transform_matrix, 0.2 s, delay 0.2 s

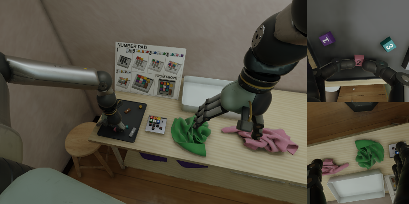R 396 -75 1130, 0 0 -100, 0 100 0, 126, tips 0 -75 145, 23 74 147, 0 74 147, -23 74 147. L 435 356 814, 0 5 -100, -7 -100 -5, 9, tips 0 16 129, 23 -94 136, 0 -11 131, -23 -94 137. Base. Camera 129 30 1457, 63 24 -74, 35 -93 0
right matrix: -1.000 0.000 -0.002 0.396 0.000 1.000 -0.002 -0.075 0.002 -0.002 -1.000 1.130; gripper: 0.126; thumb: 0.000 -0.075 0.145; index: 0.023 0.074 0.147; middle: 0.000 0.074 0.147; ring: -0.023 0.074 0.147
left matrix: 0.997 -0.073 -0.002 0.435 -0.073 -0.996 0.050 0.356 -0.005 -0.049 -0.999 0.814; gripper: 0.009; thumb: 0.000 0.016 0.129; index: 0.023 -0.094 0.136; middle: 0.000 -0.011 0.131; ring: -0.023 -0.094 0.137
base: 0.000 0.000 0.000

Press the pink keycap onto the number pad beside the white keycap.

left matrix: 0.998 -0.064 0.002 0.437 -0.064 -0.996 0.060 0.350 -0.002 -0.060 -0.998 0.830; gripper: 0.000; thumb: 0.000 0.012 0.127; index: 0.023 -0.092 0.138; middle: 0.000 -0.006 0.128; ring: -0.023 -0.092 0.138
